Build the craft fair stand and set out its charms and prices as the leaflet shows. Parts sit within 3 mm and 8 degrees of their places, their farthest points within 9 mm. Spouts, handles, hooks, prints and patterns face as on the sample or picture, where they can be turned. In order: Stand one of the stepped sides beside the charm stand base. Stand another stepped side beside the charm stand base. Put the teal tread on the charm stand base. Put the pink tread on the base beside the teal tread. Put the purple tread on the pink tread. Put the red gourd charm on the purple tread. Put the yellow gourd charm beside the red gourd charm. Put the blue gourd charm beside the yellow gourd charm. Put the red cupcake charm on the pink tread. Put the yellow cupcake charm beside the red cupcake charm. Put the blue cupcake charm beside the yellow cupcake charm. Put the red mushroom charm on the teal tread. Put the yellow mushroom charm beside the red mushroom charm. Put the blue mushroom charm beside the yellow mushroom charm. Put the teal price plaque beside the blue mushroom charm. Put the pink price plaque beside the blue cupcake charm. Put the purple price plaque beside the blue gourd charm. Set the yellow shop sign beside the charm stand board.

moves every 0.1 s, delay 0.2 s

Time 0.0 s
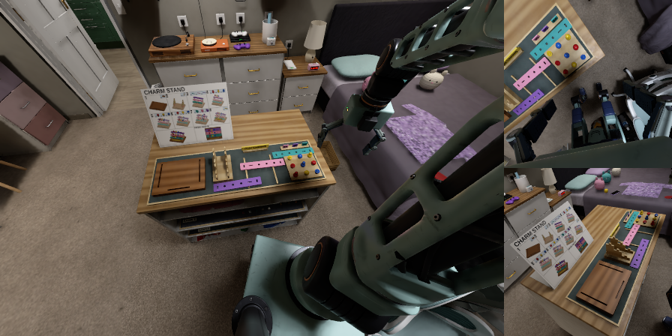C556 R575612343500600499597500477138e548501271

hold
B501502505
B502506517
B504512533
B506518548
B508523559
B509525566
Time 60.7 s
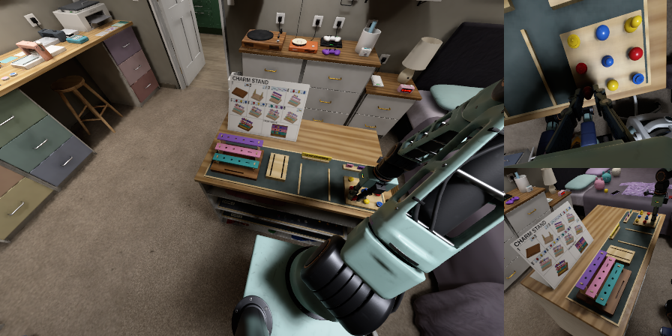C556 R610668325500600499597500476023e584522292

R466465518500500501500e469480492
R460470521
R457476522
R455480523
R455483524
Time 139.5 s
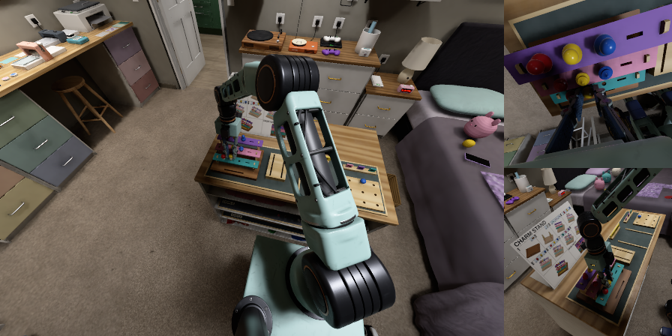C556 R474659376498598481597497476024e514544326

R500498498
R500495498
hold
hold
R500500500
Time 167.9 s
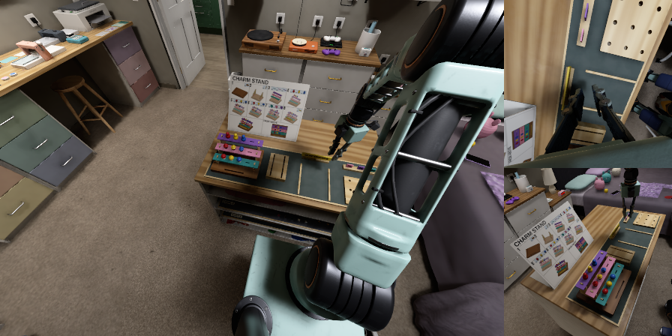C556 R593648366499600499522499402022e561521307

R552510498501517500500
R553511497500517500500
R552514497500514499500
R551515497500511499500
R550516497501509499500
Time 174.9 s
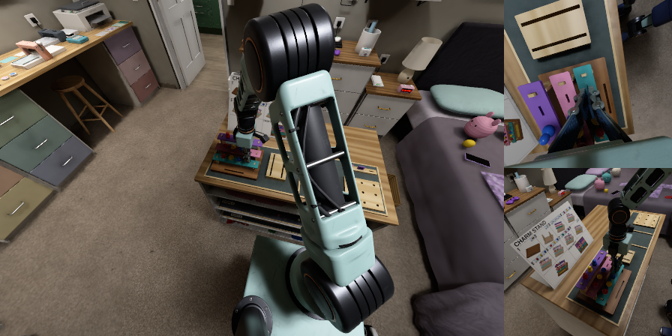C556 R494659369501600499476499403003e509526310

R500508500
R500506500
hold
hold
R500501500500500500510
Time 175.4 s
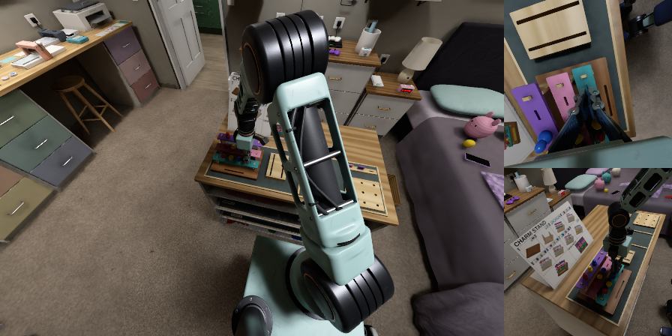C556 R494662370501600499476499403003e508528311

R500501500500500500504
hold
hold
hold
hold
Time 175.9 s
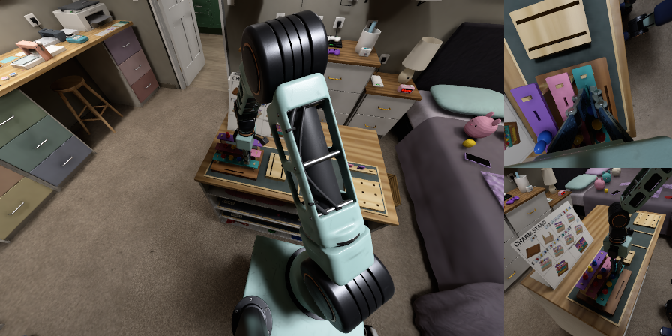C556 R494662369501600499476499403010e508528311

hold
R500494500
R500486500
R503475500
R508467500500500500512
R520465500
R533468500
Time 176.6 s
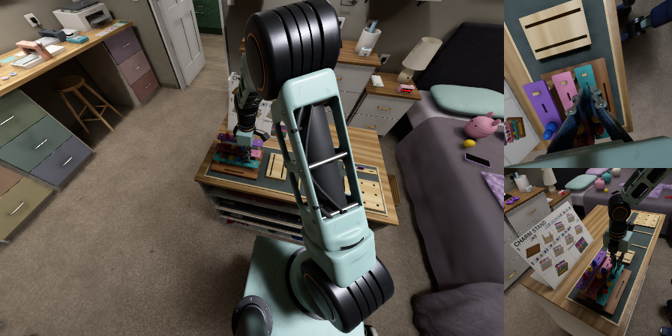C556 R495652370500600500476500403012e511522306

R544475501
R549484500e526488494
R552491500e526492497
R553495500e523495499
R553498501e521498501
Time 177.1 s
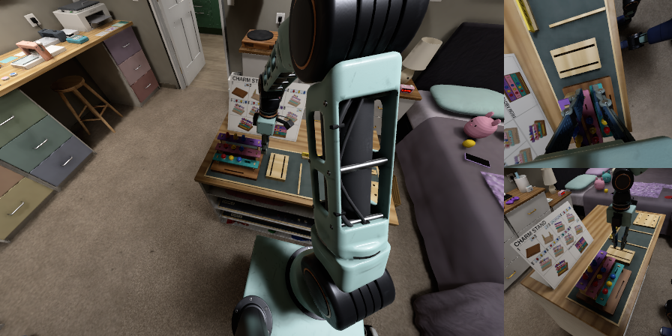C556 R516640369500600500476500403022e521515301

R552501501e520500503
R552503501e520501504
R553505500
R554507500
R553508501
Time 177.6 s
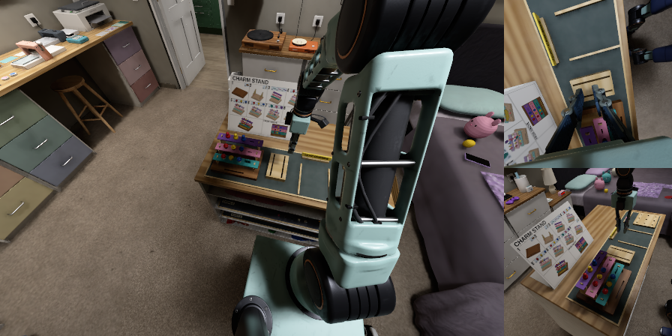C556 R548640370500600499476499403022e536515303

R553509501
R552511500
R551512500
R552513500
R551514500
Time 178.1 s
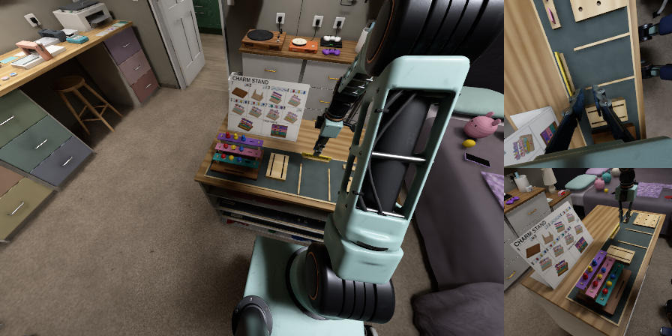C556 R577646370500600499476499403022e549520308

R551515500
R550517501
R549519501
R548521500
R545523500
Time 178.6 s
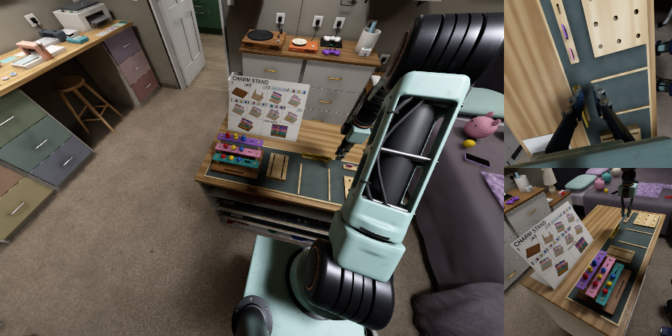C556 R602654370499600499477499403022e561528313

R535525500
R525525500
R512521501
R504517501
R500513501
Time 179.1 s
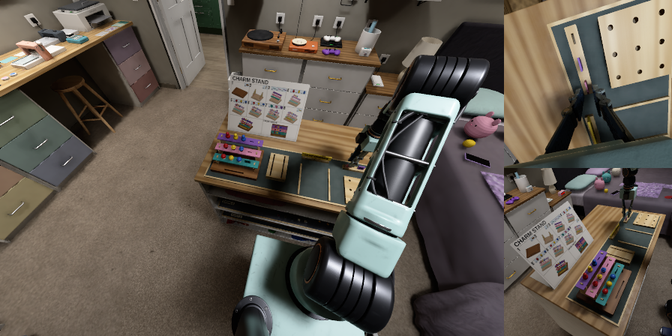C556 R622667370499600499476499403022e575541318

R499509500
R499505500
hold
hold
hold
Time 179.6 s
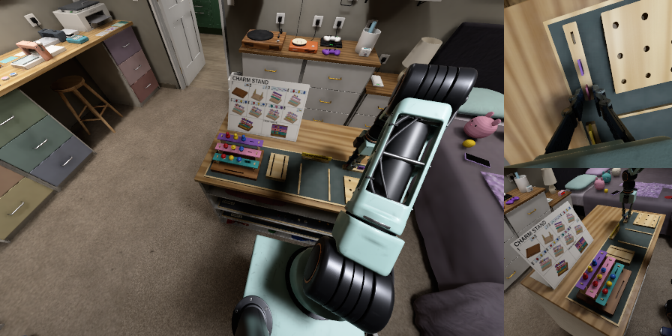C556 R622672370500600500476499403022e577546320

R500500500500500500478
hold
hold
hold
hold
hold
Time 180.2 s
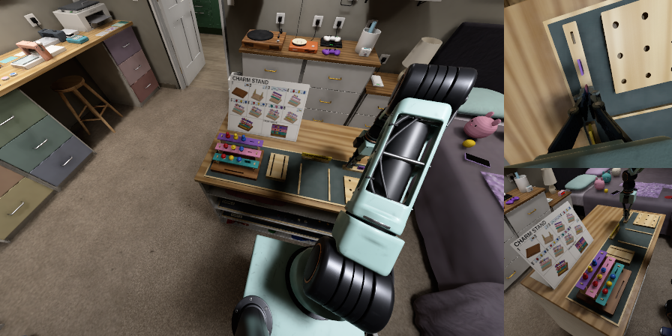C556 R622672370500600500476499403003e577545320

hold
hold
R500493500
R499485500
R494473500
R487464501
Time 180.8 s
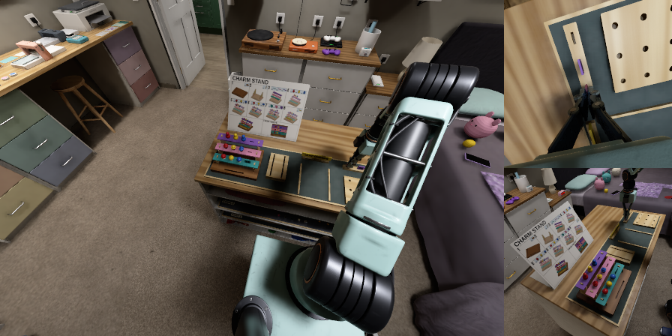C556 R622669370500600500476500403003e576544319

R475462502
R463465503
R454471503e473474489
R449476504
R448483504
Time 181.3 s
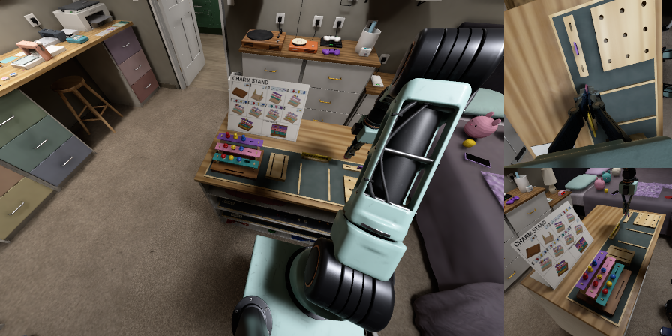C556 R608652371500600500476500403003e567532314

R446486505
R446489504
R446492504
R445494505
R444495505
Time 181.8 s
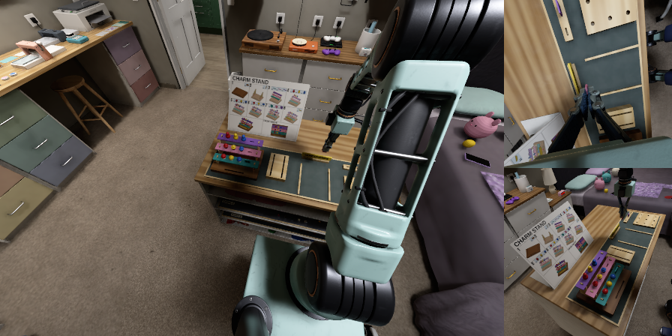C556 R579643373500600500476500403003e551521309

R444497504
R444498505
R445499505
R445500505
R445502504
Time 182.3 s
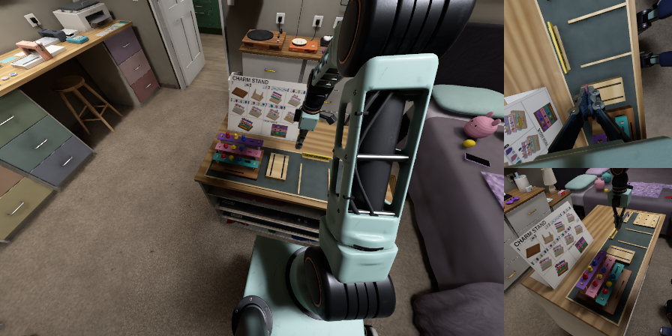C556 R548641376501600499476499403003e537518307

R445503504
R445504505
R445506505
R448509504
R452510504
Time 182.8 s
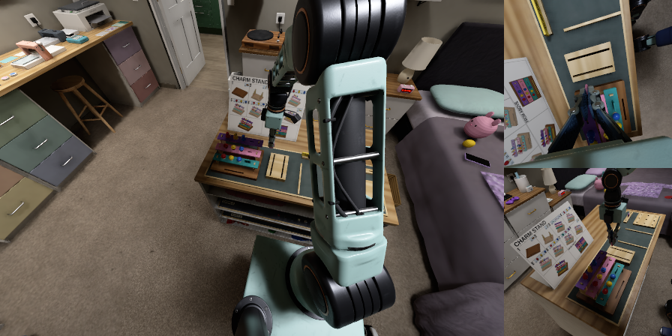C556 R518643379501600499476499403003e523520308

R461511503
R471513502
R485512501
R495510501
R500506500
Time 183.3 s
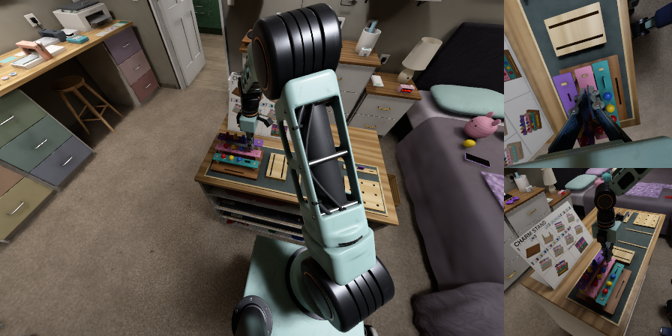C556 R496649380501600499476499403003e511527311

hold
hold
hold
R500501500
R500502500
R500504501
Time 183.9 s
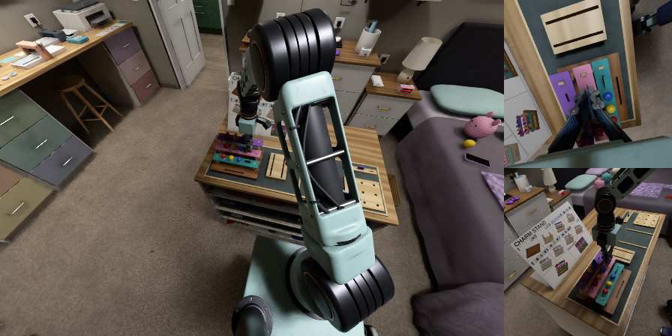C556 R496651380501600499476499403003e511528312

R500505501
R500507500
R500508500
R500506500
R500503500500501500500
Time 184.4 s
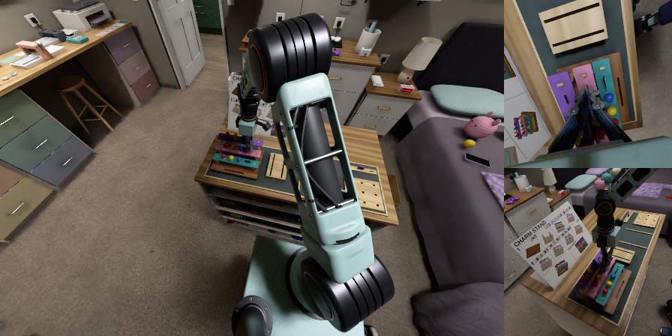C556 R496654381501600499476500403003e510529313

hold
hold
R500501499500500500510
R500501499500500500504
R500500500
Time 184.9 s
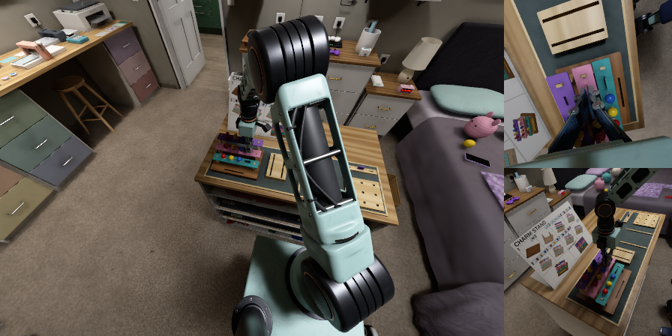C556 R496655380501600499476500403005e510530313

hold
hold
hold
hold
hold
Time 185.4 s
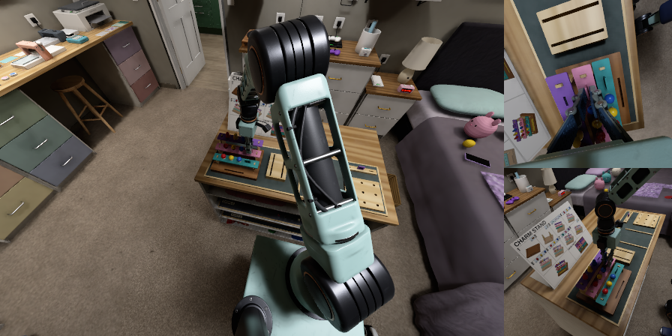C556 R496655380501600499476500403010e510530313

hold
R500494500
R501487500
R503476499
R508467499500500500512
R520466498
R534470497e523481488
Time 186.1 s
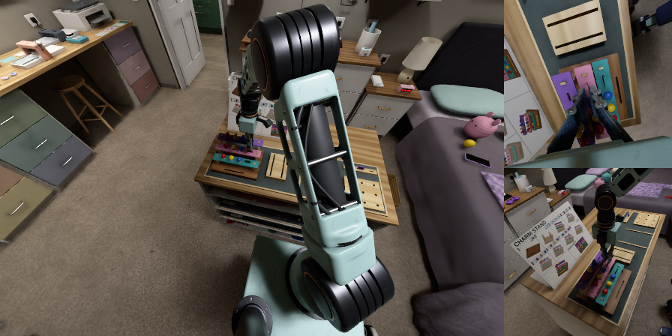C556 R497647380500600500476500403010e511527311

R545478496
R550486495
R552493495
R553497495
R553500495
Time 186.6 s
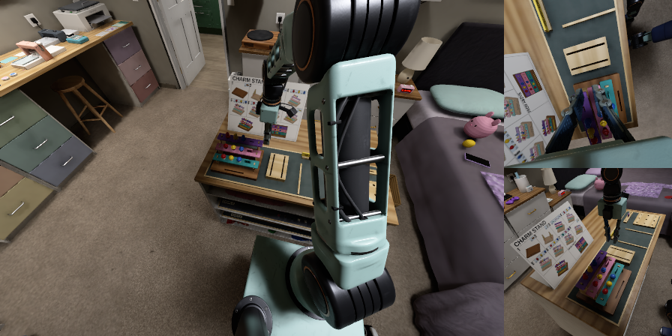C556 R519634378500600500476500403022e522517305

R552502495
R553504495
R553506495
R553508495
R553509495
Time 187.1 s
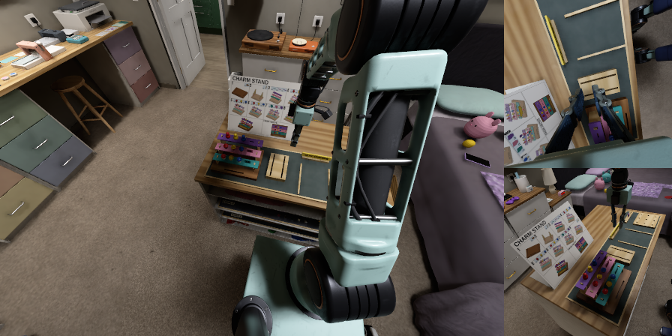C556 R548635375500600500476500403022e534515304

R551510495
R552511495
R552513496
R552514496
R551514495
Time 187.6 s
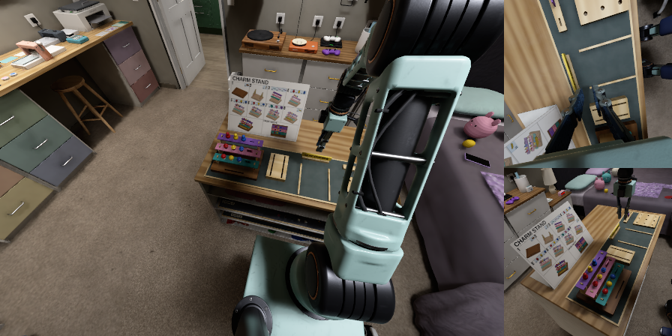C556 R577641372500600499476499403022e546518307

R551514495
R551516495
R550518495
R549519495
R549520495
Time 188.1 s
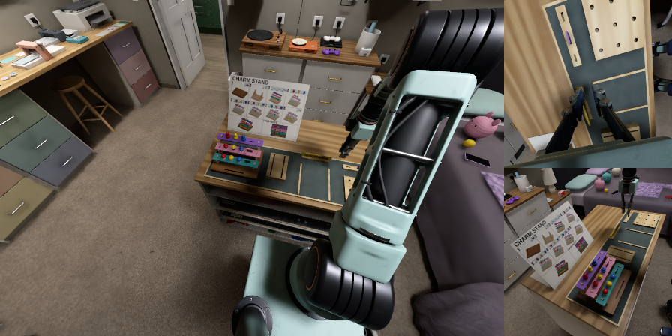C556 R607650369499600499476499403022e565529313

R547522496
R544524496
R535525496
R524524498
R513521500
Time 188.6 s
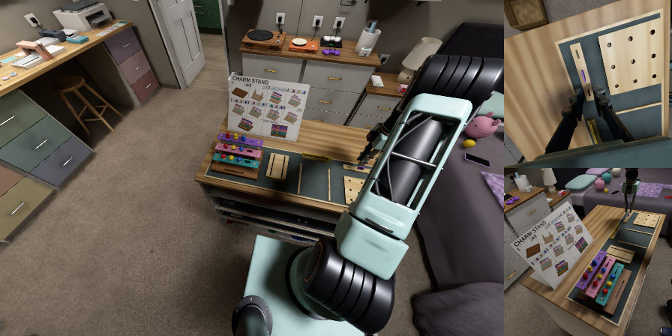C556 R630661367499600499475499403022e578540316

R504518500
R500513500
R500509500
R500505500
hold
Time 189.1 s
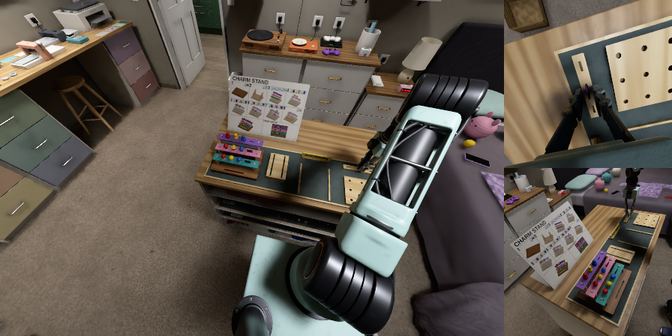C556 R635672367499600500476500403022e584550318

hold
hold
R500500500499500500478
hold
hold
hold
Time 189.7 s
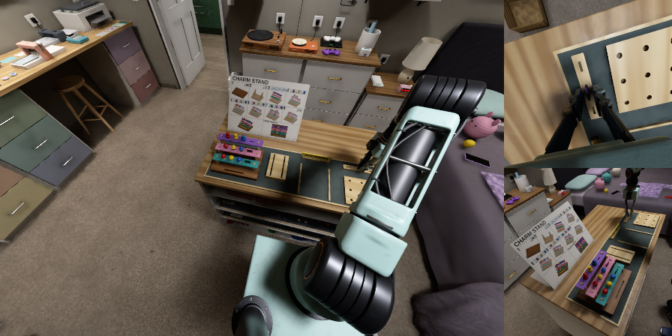C556 R635672366500600499476499403021e584550318

hold
hold
hold
hold
R500494500
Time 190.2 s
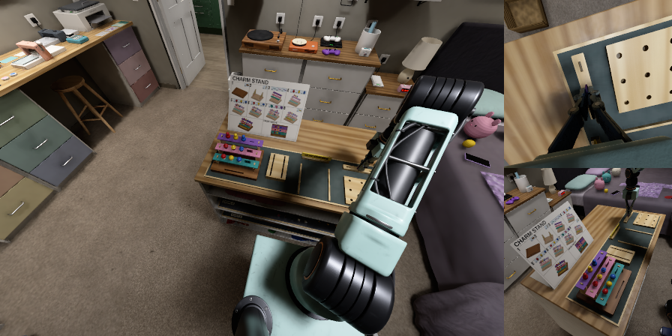C556 R635672366500600499476499403003e584550318

R499487500
R496476501
R490468502
R478464504
R467464506
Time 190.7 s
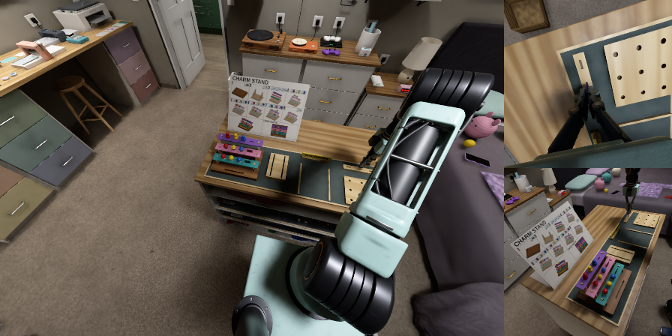C556 R634665367500600499476499403003e582546317

R459469507
R455475508
R453480508
R451483509
R451486509500499501500
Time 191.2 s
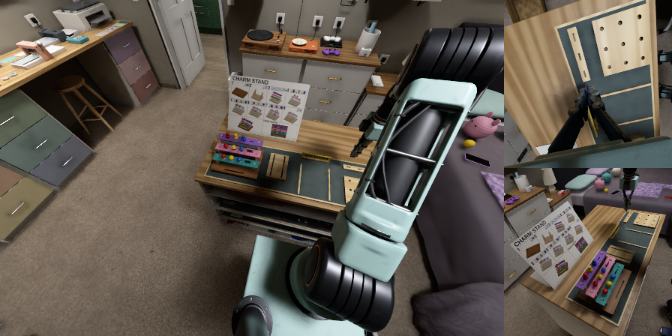C556 R614648371500600499475499403003e568531314

R450488509e478486493
R450490509
R450491509
R449492509
R448493509
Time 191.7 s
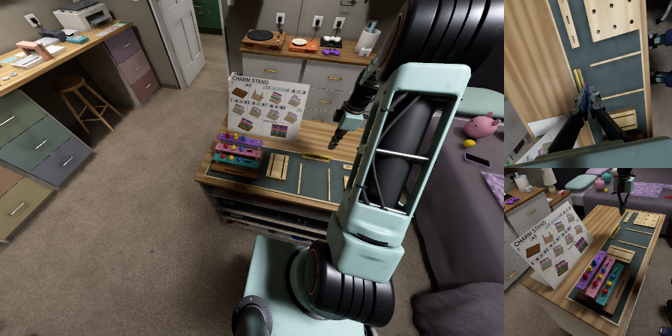C556 R583640376500600499476499403003e551522310

R449495509500500500500
R450496510
R448496510
R449497509
R449498509
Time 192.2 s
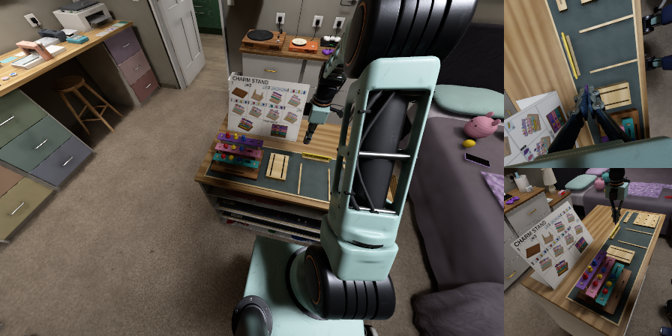C556 R555637381501600499476499403003e538520309

R448500509
R448501509
R448501510
R449502510
R450504509
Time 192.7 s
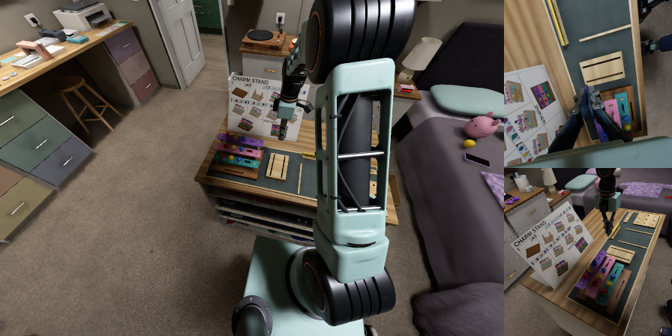C556 R529637386501600499476499403003e528521310

R452506508
R457507508
R467509506
R477511504
R488510503
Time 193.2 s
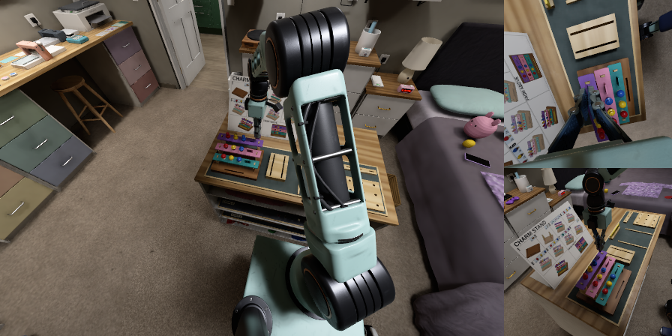C556 R502640391501600499476499403003e514529315

R496509501
hold
hold
R500500500
hold
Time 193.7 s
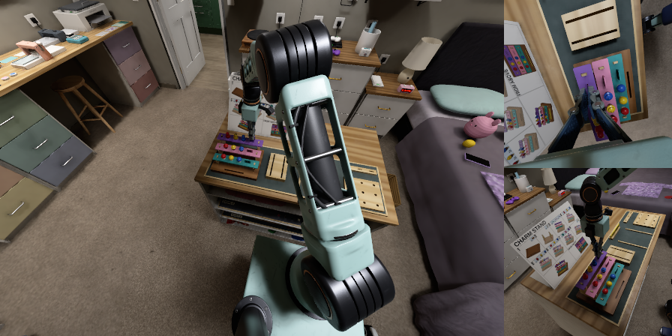C556 R499644392501600499476499403003e513531316

hold
R500502500
R500503500
R500504500
R500505500
R500508500
R500509500
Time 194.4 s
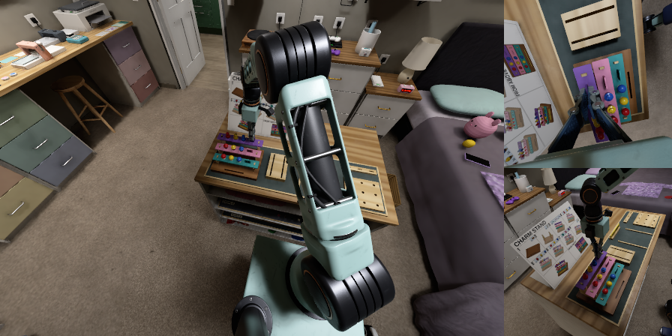C556 R499646392501600499476499403003e512532317

hold
R500501500
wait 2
R500501500500500500510
R500501500500500500504
hold
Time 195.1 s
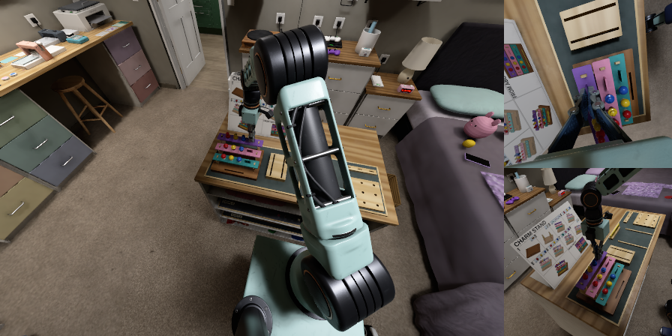C556 R499648392501600499476499403003e512533317

hold
hold
hold
R500494500
R501486500
R504477500
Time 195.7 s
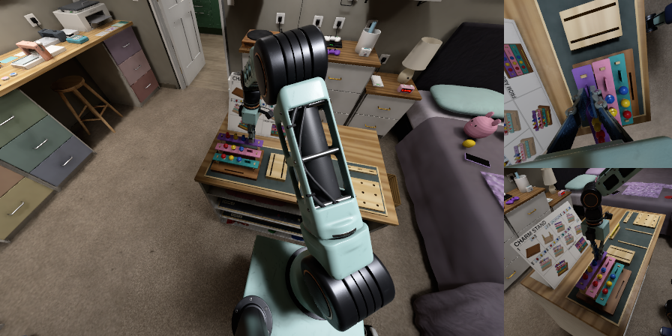C556 R499648391501600499476499403010e512533317

R509472499500500500514
R523475498
R538484497
R549495497
R553503496
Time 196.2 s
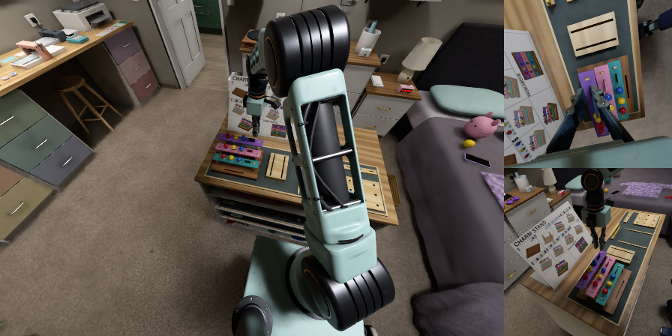C556 R506636391501600500476500403021e516527313

R553509495
R553513496
R552516496
R551518496
R550519496
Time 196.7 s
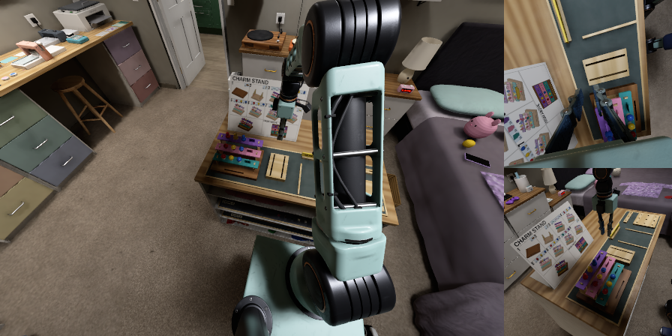C556 R538640388500600499476499403024e530524314

R550522496e527509509
R549523497
R549524497
R547525496
R544527496
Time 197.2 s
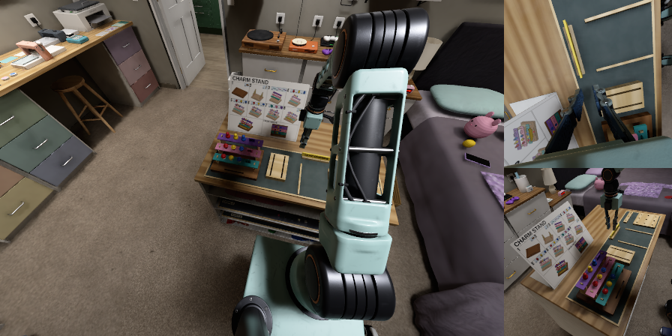C556 R563651386500600499476499403024e542528318

R537526497
R527524498
R516521499
R507518500
R501514500
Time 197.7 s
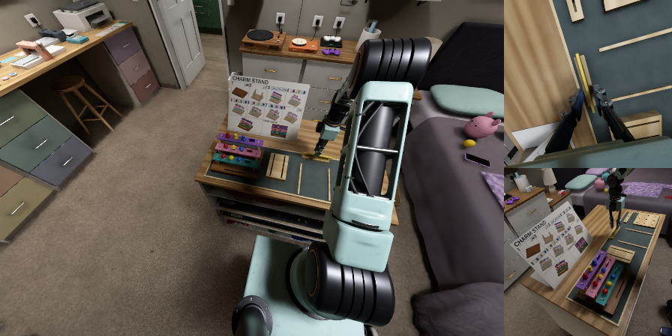C556 R583666384500600499476499403024e555539324

R500510500
hold
hold
hold
R500500500500500500476
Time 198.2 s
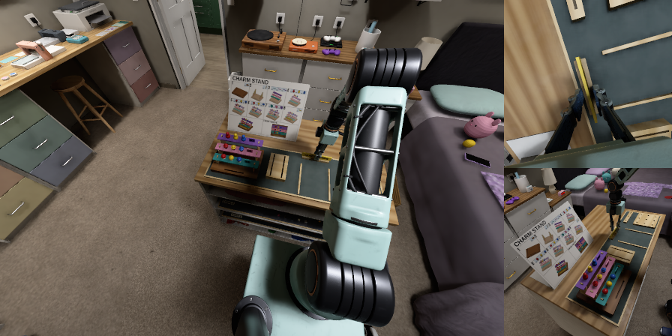C556 R583671384500600499476499403024e556541326

hold
hold
hold
hold
hold
R500497500
